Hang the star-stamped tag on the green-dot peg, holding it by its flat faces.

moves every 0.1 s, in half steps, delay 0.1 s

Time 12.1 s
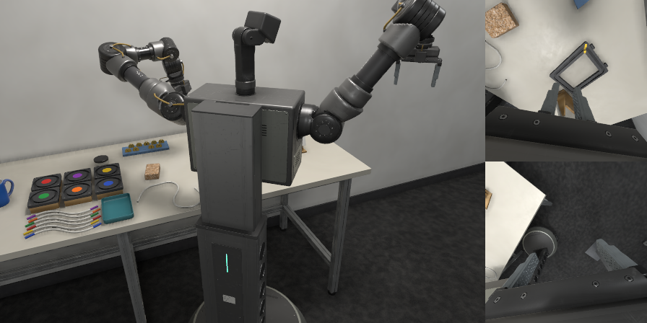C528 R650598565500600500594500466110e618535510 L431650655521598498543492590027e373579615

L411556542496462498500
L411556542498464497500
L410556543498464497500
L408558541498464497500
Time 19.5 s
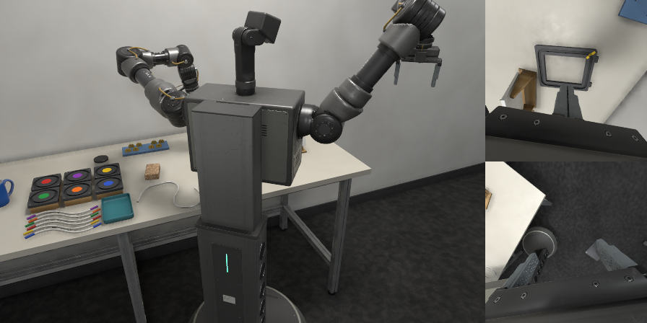C528 R650598565500600500594500466110e618535510 L450659663519598498467508594000e386584631

L613478478495500504500e590464540
L613480478497500502500e595464534
L615482476496500501500e600468530
L613486478496500501500
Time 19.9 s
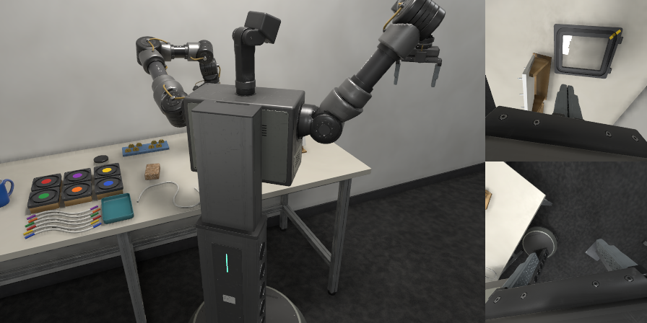C528 R650598565500600500594500466110e618535510 L474654658516599495467510594000e406577640

L614490479497500502500
L614492479497500502500
L613496480496500501500
L614498479496500501500
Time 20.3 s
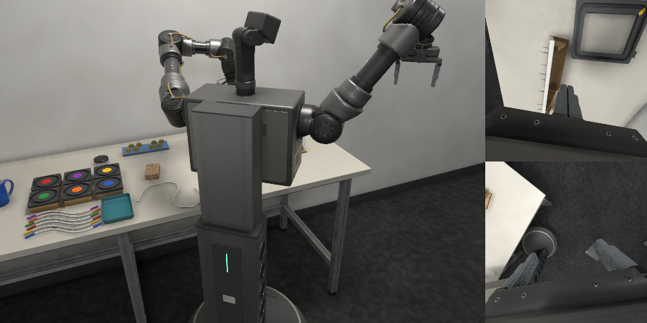C528 R650598565500600500594500466110e618535510 L497652654514599492466512593000e428573645

L616504478494500502500
L614508479497498502500
L613518480497500502500e619508488
L611524482497500502500
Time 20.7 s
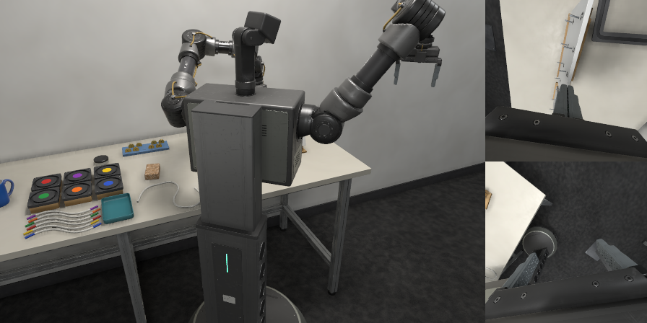C528 R650598565500600500594500466110e618535510 L521652649512599489466515593000e453574646

L608534484497500502500
L602546486497498502500
L590564490
L575582494497500500500
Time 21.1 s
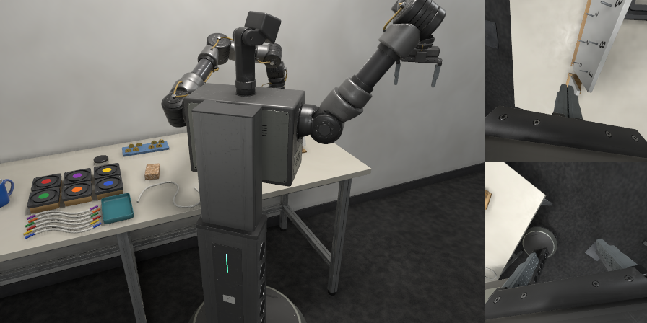C528 R650598565500600500594500466110e618535510 L544659646510599486465517592000e477578641

L547590502
L522588506502500499500
L502572509
L495550506
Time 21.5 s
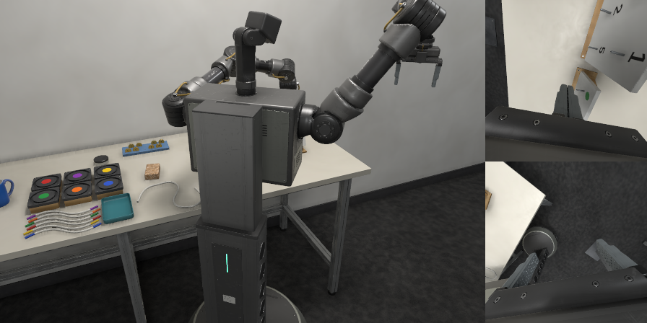C528 R650598565500600500594500466110e618535510 L555677645509598484465518592000e490591639

L494524505
hold
hold
hold
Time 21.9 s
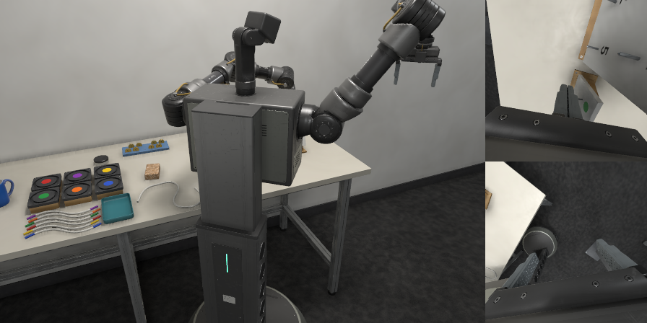C528 R650598565500600500594500466110e618535510 L555683646510598485465517592000e490596640

L498500501
hold
hold
L498500501
hold
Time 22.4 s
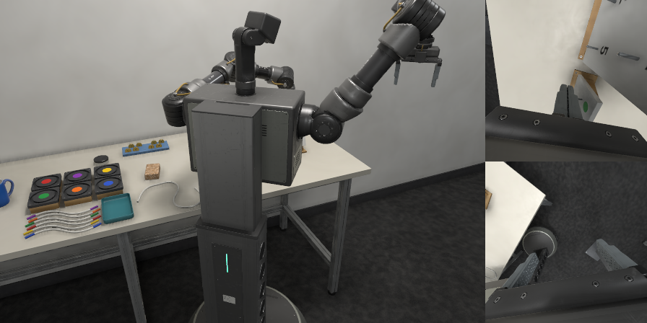C528 R650598565500600500594500466110e618535510 L555683646510598485465517592000e490596640

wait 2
L496502505
L494502512
L494504515
L494504512
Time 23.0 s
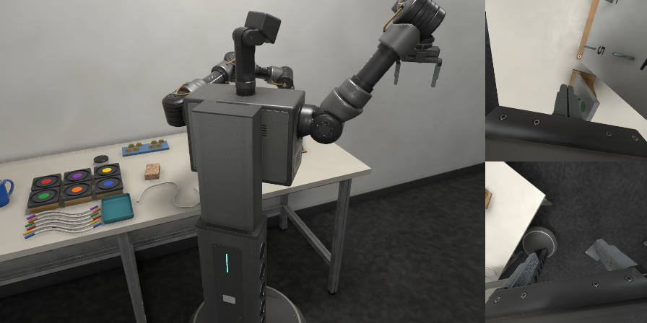C528 R650598565500600500594500466110e618535510 L554684647510598485465517592000e490596640

L494504509
L496502508
L496502508
L498502507
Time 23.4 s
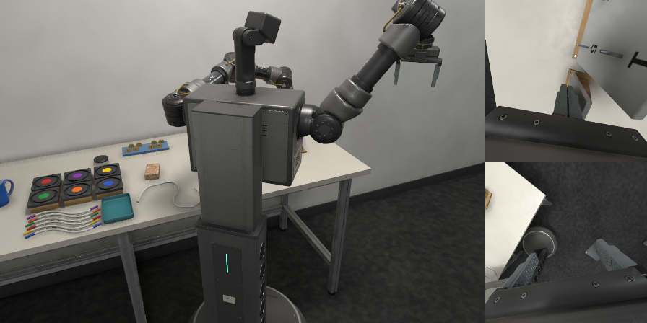C528 R650598565500600500594500466110e618535510 L553685650510598485465517592000e489597641

L496502505
L498500504
hold
hold
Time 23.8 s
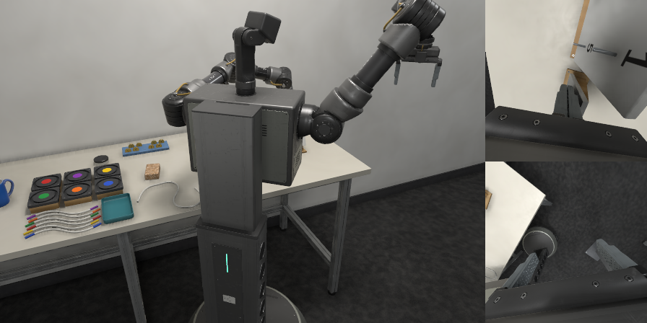C528 R650598565500600500594500466110e618535510 L553685651510598485465517592000e489597641

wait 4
L502498499
hold
hold
hold
L500500500500500500510
L500500500500500500507
L497496500
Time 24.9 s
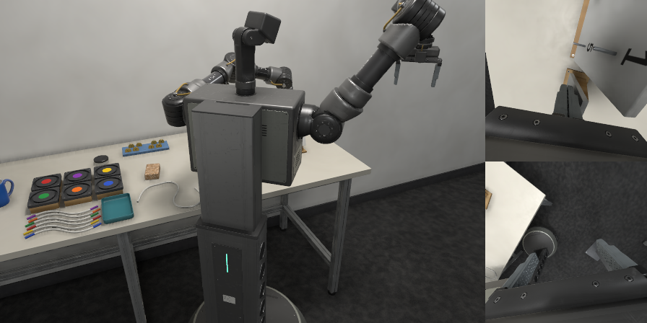C528 R650598565500600500594500466110e618535510 L553685651510598485465517592002e490597641

L494492502
L492482506
L490468507
L492448506500500500504
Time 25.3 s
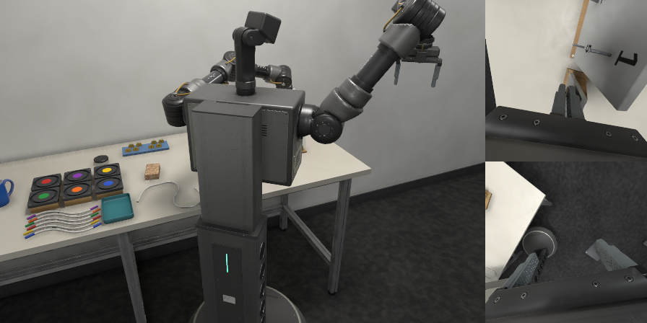C528 R650598565500600500594500466110e618535510 L552682651510598485465517592005e489595641

L496428501
L503416488500500500530
L513414470
L516430461498500501528
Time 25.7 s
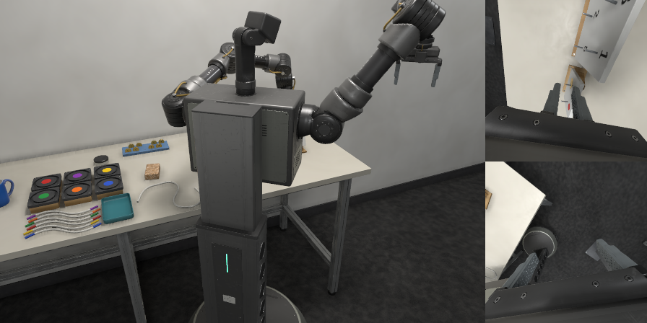C528 R650598565500600500594500466110e618535510 L552667650510598486465517592029e487587640

L514454462
L509474476
hold
L499498498
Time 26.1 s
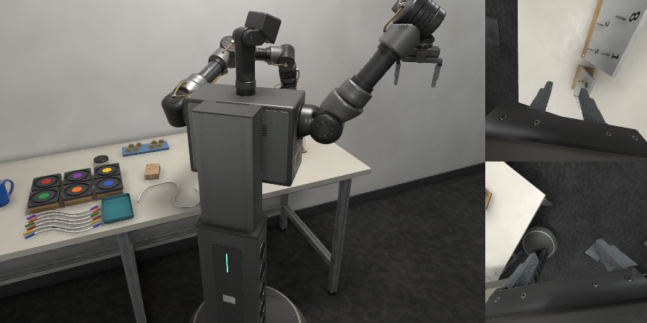C528 R650598564500600500594500466110e618535510 L554658644509598485465517592050e488580636

hold
hold
hold
hold
hold
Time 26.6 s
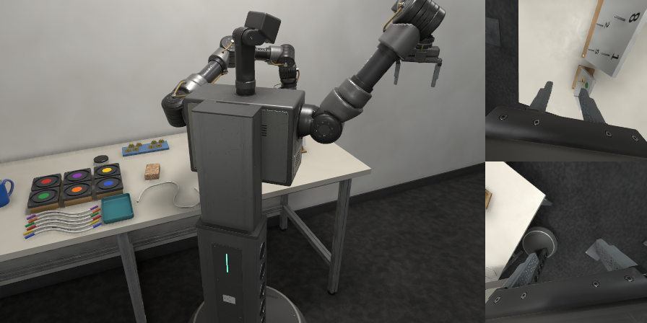C528 R650598565500600500594500466110e618535510 L554658644509598485465517592050e488579636

hold
hold
hold
hold
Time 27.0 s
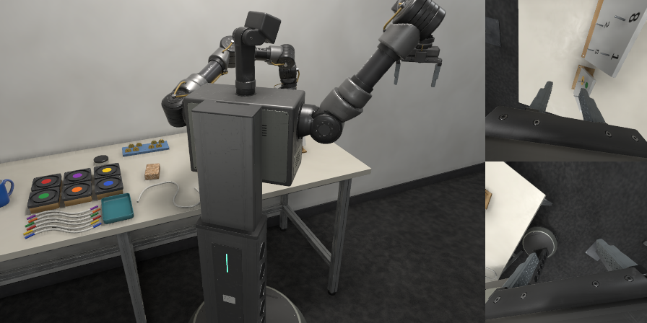C528 R650598565500600500594500466110e618535510 L554658644509598485465518592050e488579636

hold
hold
hold
hold
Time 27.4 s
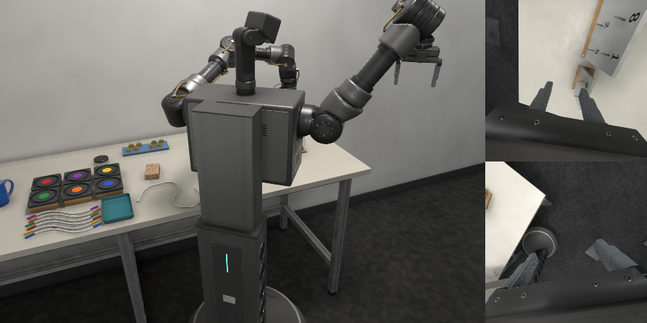C528 R650598565500600500594500466110e618535510 L554658644509598485465517592050e488579636

done
